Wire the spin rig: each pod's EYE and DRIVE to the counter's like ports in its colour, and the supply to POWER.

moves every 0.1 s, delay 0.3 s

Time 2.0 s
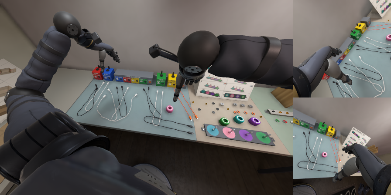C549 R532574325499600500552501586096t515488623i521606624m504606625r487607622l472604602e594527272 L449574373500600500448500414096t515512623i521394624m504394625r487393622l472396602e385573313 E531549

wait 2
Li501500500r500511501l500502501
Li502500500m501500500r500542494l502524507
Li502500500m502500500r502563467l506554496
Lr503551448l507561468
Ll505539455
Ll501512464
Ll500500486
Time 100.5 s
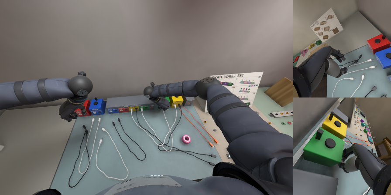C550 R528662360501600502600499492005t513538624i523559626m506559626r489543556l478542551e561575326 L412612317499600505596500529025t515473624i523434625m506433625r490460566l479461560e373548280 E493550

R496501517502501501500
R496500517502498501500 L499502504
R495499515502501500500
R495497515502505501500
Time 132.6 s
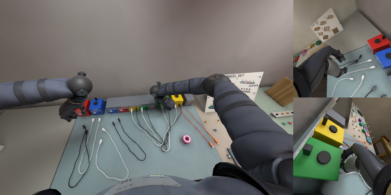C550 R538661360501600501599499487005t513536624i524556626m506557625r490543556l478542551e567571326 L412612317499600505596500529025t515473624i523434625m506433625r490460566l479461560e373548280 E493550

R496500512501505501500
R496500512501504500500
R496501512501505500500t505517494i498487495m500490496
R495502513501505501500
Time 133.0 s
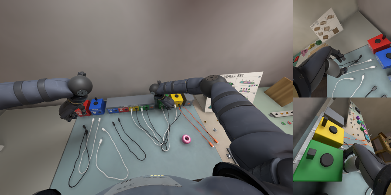C550 R538661362501600500598499479005t512537624i524556627m506558626r490543556l478542551e565572326 L412612317499600505596500529025t515473624i523434625m506433625r490460566l479461560e373548280 E493550

R496502515501502501500
R496501516501498500500
R496500516501501500500
R495499517500505501500
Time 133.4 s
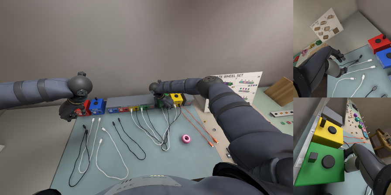C550 R537662364501600500596499473004t510539623i526557627m506561626r490543556l478542551e562573328 L412612318499600506596500529025t515473624i523434625m506433625r490460566l479461560e373548281 E493550

hold
R495499517501501500500
hold
hold
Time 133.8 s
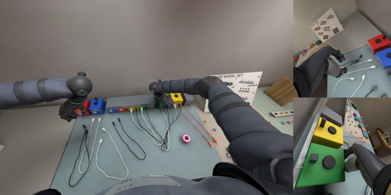C550 R537661364501600500596500471003t509541623i526557627m506562627r490543556l478542551e562574328 L412612318499600506596500529025t515473624i523434625m506433625r490460566l479461560e373548281 E493550

R497500512500497500500
R499500506500492500500
R501500501500489499500
R502500498500489499500
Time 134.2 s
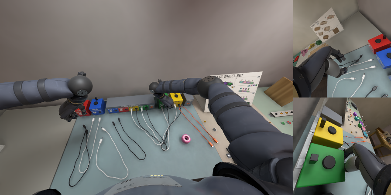C550 R537661364501600501596500471003t509541623i526557627m506562627r490543556l478542551e562574328 L412612318499600506596500529025t515473624i523434625m506433625r490460566l479461560e373548282 E493550

R502499497500493500500
R502499497 L501500501
R501500497t503515495i496488496m499491496
Rt503517494i495487496m499491496
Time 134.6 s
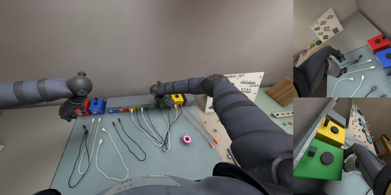C550 R538661361501600501599500486005t513538624i526557627m506558626r490543556l478542551e567571325 L412612317499600505596500529025t515473624i523434625m506433625r490460566l479461560e373547279 E493550

Rt503518493i495487495
R501500497m499491495
R501500497
R501499499t503512496i498493497m500495497r500499502l500499501
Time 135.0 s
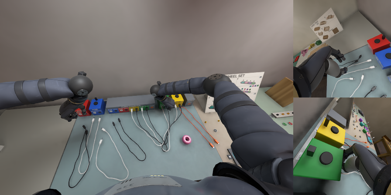C550 R538661361500600502599500487005t513537624i525556627m506557626r490543556l478542551e568571325 L412612317499600505596500529025t515473624i523434625m506433625r490460566l479461560e374547279 E493550

R500499502t502500499i500505500m501504500r500498506l501497503 L500499498
Rt502492500i500512500m501510500l501498507
R500497501t502490500i500512499m500510500r500499508
R500490497t502491500i499507499m500508500l500500504 L500500500
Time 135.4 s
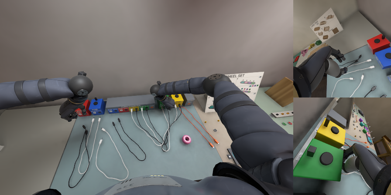C550 R538661361500600501599500487005t513536624i525556626m506557625r490543556l478541551e568571325 L412612317499600505596500529025t515473624i523434625m506433625r490460566l479461560e374547279 E493550

R501483491t501496500m500502500r500499503
R503476481r500500501l500500501e515481500
R503474471t500501500
R504479468
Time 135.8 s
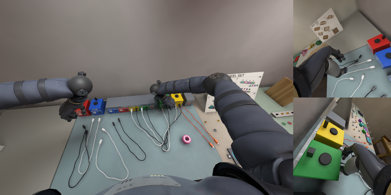C550 R538658360500600501599500487026t515526624i524567625m506568625r490540565l478539558e568570325 L412612317499600505596500529025t515473624i523434625m506433625r490460566l479461560e373547279 E493550

R504485471499500500500
R503491478
R501495486
R500497493
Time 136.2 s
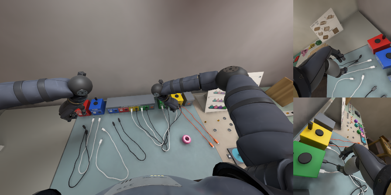C550 R539648349500600502599500487025t515527624i524567625m506567625r490540566l478539559e576562325 L412612317499600505596500529025t515473624i523434625m506433625r490460566l479461560e373547280 E493550

R500498497
hold
L500500500
hold
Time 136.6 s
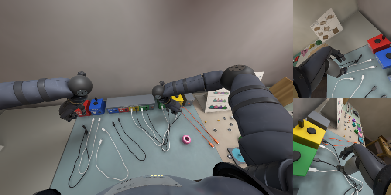C550 R540646343500600501599500487025t515527624i524567625m506567625r490540566l478539559e579560324 L412612317499600505596500529025t515473624i523434625m506433625r490460566l479461560e373547279 E493550

hold
R509501495500506500500
R520501490500513500500
R527501486500519500500
R530501484501525500500
R530501485501527500500
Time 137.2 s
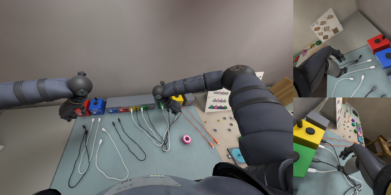C550 R540646343500600501599500486025t515527624i524567625m506567625r490540566l478539559e580560323 L412612317499600505596500529025t515473624i523434625m506433625r490460566l479461560e373547279 E493550

R528501486500528500500
R525500487500528500500
R523500488500528500500
R523501488500528500500
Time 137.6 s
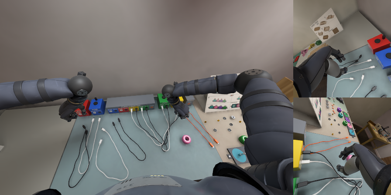C550 R554646336501600502587500451025t515527624i524567625m506567625r490540566l478539559e592561318 L412612317499600505596500529025t515473624i523434625m506433625r490460566l479461560e373547279 E493550

R523501489500528500500e522498483
R522501489500527500500
R521500489500527499500
R521501489500528499500
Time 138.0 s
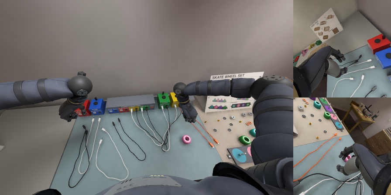C550 R565647331502600501558500419025t515527624i524567625m506567625r490540566l478539559e603562311 L412612317499600505596500529025t515473624i523434625m506433625r490460566l479461560e373547279 E493550

R521501489500528500500
R521500489500528500500
R521500490500528500500
R521501489500528500500
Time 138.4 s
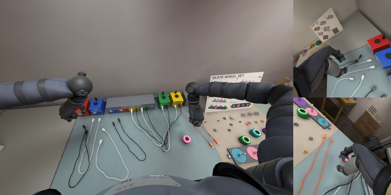C550 R574647326503600501519500402025t515527624i524567625m506567625r490540566l478539559e613562302 L412612317499600505596500529025t515473624i523434625m506433625r490460566l479461560e373548279 E493550

R522501489500527500500
R522501489500527500500
R523501488500528499500
R524502487500528499500
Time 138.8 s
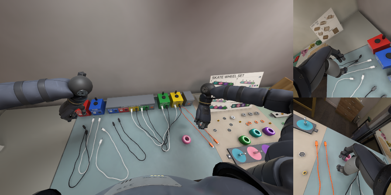C550 R584648321504600499476500403025t515527624i524567625m506567625r490540566l478539559e622562290 L412612317499600505596500529025t515473624i523434625m506433625r490460566l479461560e373548279 E493550

R525504487500527500500
R526508486500527500500
R526511486500527500500
R523516486500524500500
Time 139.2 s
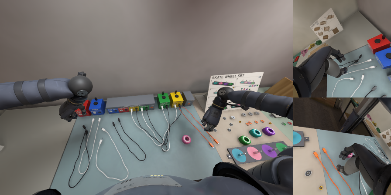C550 R593648316504600498442500418025t515527624i524567625m506567625r490540566l478539559e629561277 L412612317499600505596500529025t515473624i523434625m506433625r490460566l479461560e373548279 E493550

R518520488500519500500
R511520492500511500500
R504517496500504500500
R500511498500501500500
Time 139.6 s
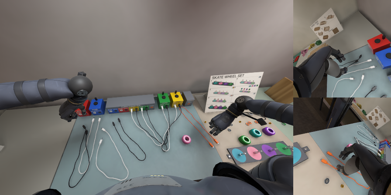C550 R604652310503600496414500449025t515527624i524567625m506567625r490540566l478539559e633559265 L412612317499600505596500529025t515473624i523434625m506433625r490460566l479461560e373548280 E493550

R500505499
hold
hold
hold
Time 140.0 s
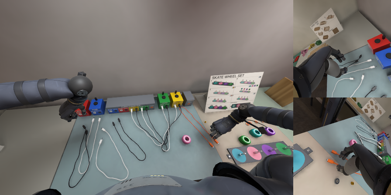C550 R608661307502600495407500462025t515527624i524567625m506567625r490540566l478539559e633560265 L412612317499600505596500529025t515473624i523434625m506433625r490460566l479461560e373548279 E493550

hold
R503504494
R507509488
R507511489500499500500
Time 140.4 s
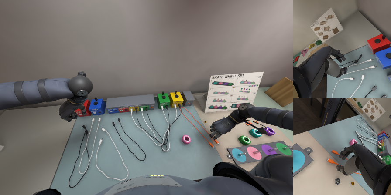C550 R608661307502600495408500462025t515527624i524567625m506567625r490540566l478539559e633560265 L412612317499600505596500529025t515473624i523434625m506433625r490460566l479461560e373548280 E493550

R504512494
R501513498
R500512499
R500509500
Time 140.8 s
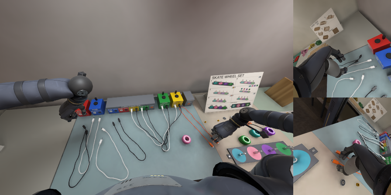C550 R610665303502600496408500461025t515527624i524567625m506567625r490540566l478539559e633561265 L412612317499600505596500529025t515473624i523434625m506433625r490460566l479461560e373548280 E493550

R500505500
R500502499
hold
hold
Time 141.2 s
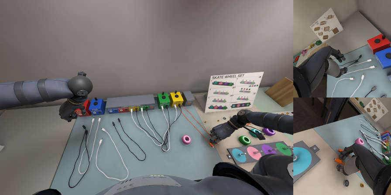C550 R611669303502600495408500461025t515527624i524567625m506567625r490540566l478539559e632563267 L412612317499600505596500529025t515473624i523434625m506433625r490460566l479461560e373548279 E493550

hold
Rt500504500i500495500m500496500
R500500500
Ri500495500m500496500
Rt500503500i500495500m500496500
Rt499503500i500495500m500496500
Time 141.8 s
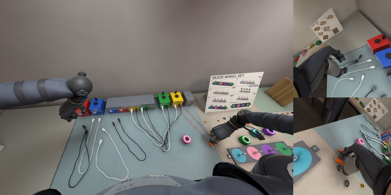C550 R611670303502600495408500461023t515528624i524566625m506566625r490540566l478539559e632563267 L412612317499600505596500529025t515473624i523434625m506433625r490460566l479461560e373548280 E493550

Ri500495500m500496501
Rt500503501i500494500m500496501
R500499500t500504500i500494499m500496500
R500496501t500499500i500499500m500495500
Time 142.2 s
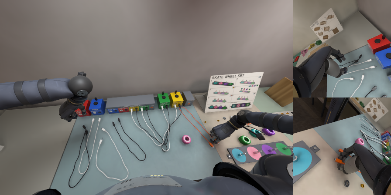C550 R611670303502600495408500461014t516531624i524560626m506561625r490540566l478539559e632563267 L412612317499600505596500529025t515473624i523434625m506433625r490460566l479461560e373548280 E493550

R500491501t500502499i500498499m500499499
R499484502t501510497i499495498m500497498r500500499
R498480503t502517495i498493497m499496497r500500497l501500497
R499486502i498493498m499495498
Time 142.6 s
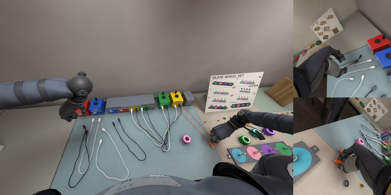C550 R610669303502600495408500461008t515532625i524556626m506556626r490540566l478539559e632562267 L412612317499600505596500529025t515473624i523434625m506433625r490460566l479461560e373548280 E493550

Rm499494498r500500497
Rm500494497r500500497l501501498
Ri498491497l501501498
R499499500t502514496r500500497l500501498
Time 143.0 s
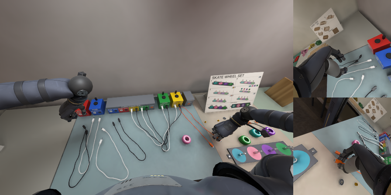C550 R610662304502600496408501461006t514535624i524556626m506556625r490540564l479539557e633560263 L412612317499600505596500529025t515473624i523434625m506433625r490460566l479461560e373548280 E493550

R499490499500497500500m500494497l500500498
R500481500500492500500t502515495r500501497l500500498
R499477502499485499500t502516495m499493497l500501498
R497478505499479499500i498491497r500501498l500501498
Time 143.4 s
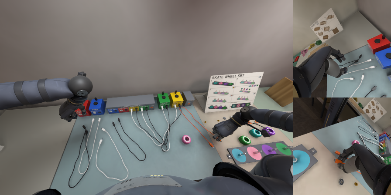C550 R610662304502600495408500461006t515535624i524556626m506556625r490540561l479540554e633560263 L412612317499600505596500529025t515473624i523434625m506433625r490460566l479461560e373548279 E493550

R495481509499477500500t502517494i498490496m499492496r500501498
R494484511498476500500t502518494i498489496l500501499
R493488511498476499500r500501499e495501522
R492491512499476499500r500501499e494499523
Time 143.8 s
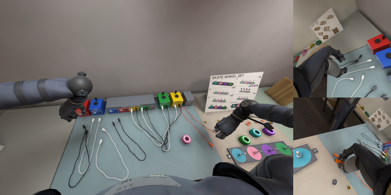C550 R609653305504600496418501442006t514535624i524556626m506556625r490541558l478541552e633559263 L412612317499600505596500529025t515473624i523434625m506433625r490460566l479461560e373548280 E493550

R492493513499476499500
R491494513499476499500
R491496513499477500500
R492498512499477499500
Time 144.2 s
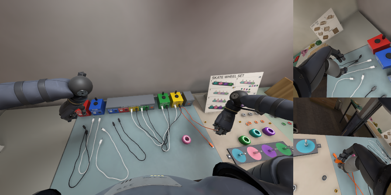C550 R607647310506600496445500417005t514535624i525555626m506556625r490542556l478542551e631559271 L412612317499600505596500529025t515473624i523434625m506433625r490460566l479461560e373548280 E493550

R492498512499476499500
R492498512499476499500
R492499512499476499500
R492500512500476498500
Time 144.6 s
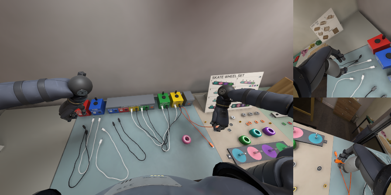C550 R603645315509600497478499402005t514535624i525555626m506556625r490543556l478542551e627560280 L412612317499600505596500529025t515473624i523434625m506433625r490460566l479461560e373547279 E493550

R492500512500477498500
R492500512500477499500
R492501512500476499500
R492501512500476499500e491497513
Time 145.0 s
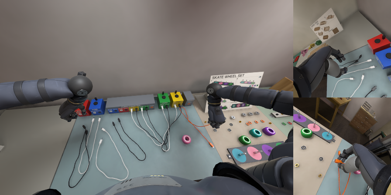C550 R600645321511599499515498401005t514535624i525555626m506556625r490543556l478542551e623561288 L412612317499600505596500529025t515473624i523434625m506433625r490460566l479461560e373548279 E493550

R493502512500476499500
R492502512500476499500
R492503512500476499500
R492504512501477499500
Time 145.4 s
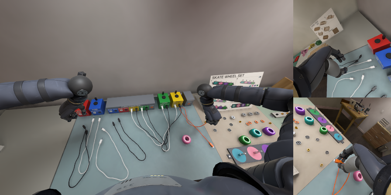C550 R596645327512599503549497413005t514535624i525555626m506556625r490543556l478542551e619561294 L412612317499600505596500529025t515473624i523434625m506433625r490460566l479461560e373548279 E493550

R492505513501477499500
R492507513501476499500
R492509513501476499500
R492511512501477499500e494500507
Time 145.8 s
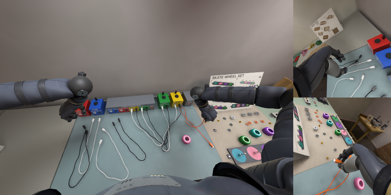C550 R593647332511599508577496437005t514535624i525555626m506556625r490543556l478542551e616561298 L412612317499600505596500529025t515473624i523434625m506433625r490460566l479461560e373548280 E493550

R493514510501479499500
R495515509501482499500
R497513506501487500500
R498509503501491500500
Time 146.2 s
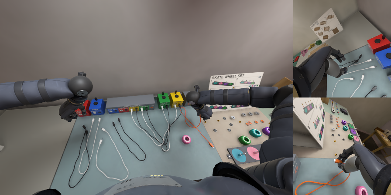C550 R589651338509599513595495468005t514535624i525555626m506556625r490543556l478542551e613561301 L412612317499600505596500529025t515473624i523434625m506433625r490460566l479461560e373548280 E493550

R499505501
R499502501500499500500
hold
hold
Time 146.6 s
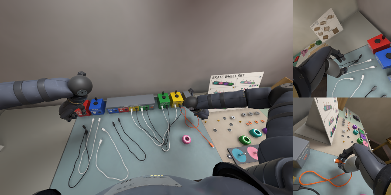C550 R588656341507599516599495490005t514535624i525555626m506556625r490543556l478542551e612563303 L412612317499600505596500529025t515473624i523434625m506433625r490460566l479461560e373547279 E493550

hold
R499502510499500500500
R498504520497500500500
R497505526496500500500
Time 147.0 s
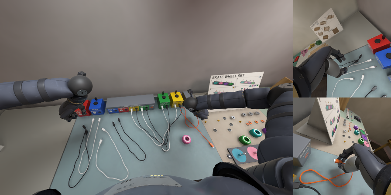C550 R587657342507599516599495491005t514535624i525555626m506556625r490543556l478542551e612563303 L412612317499600505596500529025t515473624i523434625m506433625r490460566l479461560e373547279 E493550

R496506529495501499500
R496507530495501499500
R496506529496500499500
R497504523497500500500
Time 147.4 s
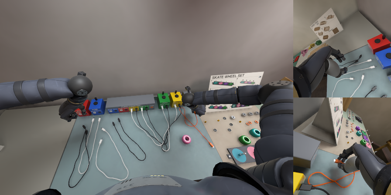C550 R587658349507599512599494491005t514535624i525555626m506556625r490543556l478542551e607564307 L412612317499600505596500529025t515473624i523434625m506433625r490460566l479461560e373547280 E493550

R498502517
R499501512
R499500508
R500499505500501500500
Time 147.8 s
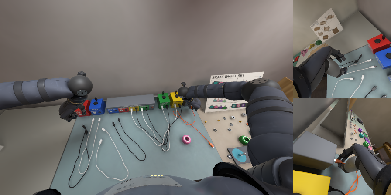C550 R585661361508600505599493490005t514535624i525555626m506556625r490543556l478542551e598567313 L412612317499600505596500529025t515473624i523434625m506433625r490460566l479461560e373547279 E493550

R499499503
R499500504501502499500
R499500504
R498499505501503500500
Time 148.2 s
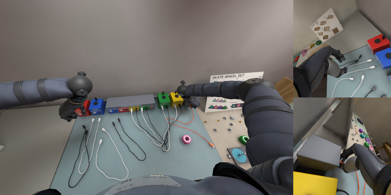C550 R585661365507600504599493489005t514535624i525555626m506556625r490543556l478542551e596568315 L412612317499600505596500529025t515473624i523434625m506433625r490460566l479461560e373547279 E493550

R497499508500504501500
R496500510500504501500
R495500511501504500500
R494500512502504500500
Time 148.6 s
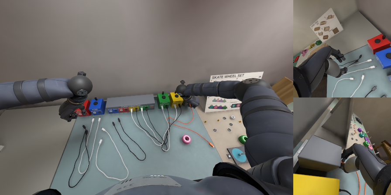C550 R584661366508600504599492485005t513536624i525555626m506556625r490543556l478542551e594568316 L412612317499600505596500529025t515473624i523434625m506433625r490460566l479461560e373547280 E493550

R494500513501504500500
R494500514501505501500
R494501515502505501500
R494501516501501501500
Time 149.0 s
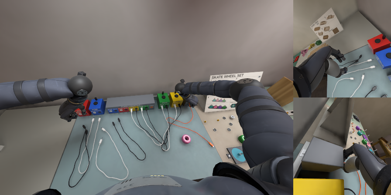C550 R584661368509600503598492479005t511537624i525556626m506558626r490543556l478542551e591570318 L412612317499600505596500529025t515473624i523434625m506433625r490460566l479461560e373548280 E493550

R494501517500497501500
R493499518500500501500 L499502505
R492498518501505501500
R492499519
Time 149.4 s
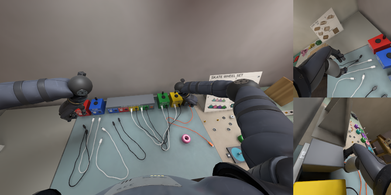C550 R583662369509600503596492475004t509539623i525556626m505560626r490543556l478542551e589571320 L412612318499600506596500529025t515473624i523434625m506433625r490460566l479461560e373548281 E493550

R493499519
R493499519500500501500
hold
R494499519
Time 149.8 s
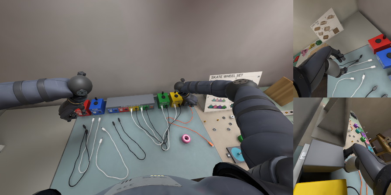C550 R583661370509599504596492472004t508540623i525557627m505561626r490543556l478542551e588572320 L412611318499600506596500529025t515473624i523434625m506433625r490460566l479461560e373548282 E493550

hold
R494499518499500501500
R495499513499496501500
R498500507500493501500
R500500502500490500500
R502499499500488500500
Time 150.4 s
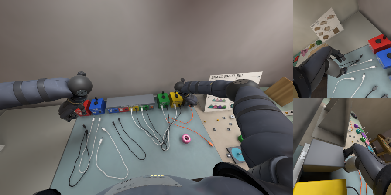C550 R583661370509600504596492474004t509540623i525557627m505561626r490543556l478542551e588571320 L412611318499600506596500529025t515473624i523434625m506433625r490460566l479461560e373548281 E493550

R503499497499491501500 L500501502
R502499497 L501500502
R502499498500500500500
L501500500
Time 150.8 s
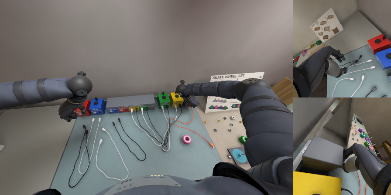C550 R584661367508600505599492487005t512538624i525557627m505558626r490543556l478542551e594569316 L412612317499600505596500529025t515473624i523434625m506433625r490460566l479461560e373547280 E493550

hold
hold
R501499500m500491496
R501499502t503511496i498494497m500495498r500499502l500499501
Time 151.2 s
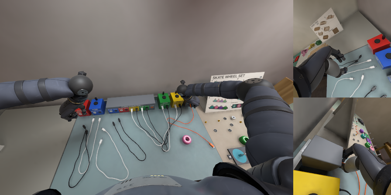C550 R585661366507600505599493490005t514536624i525556626m506556625r490543556l478542551e596568315 L412612317499600505596500529025t515473624i523434625m506433625r490460566l479461560e374547280 E493550

R500499502t502500499i500503499m500504499r500498506l501499503
R500498501t502492500i499511500m500510500l501497506 L499500499
R500490498t502491500i499511500m500511500l501498507e503491500 L499500499
R501481492t501491501i499508500r500500502
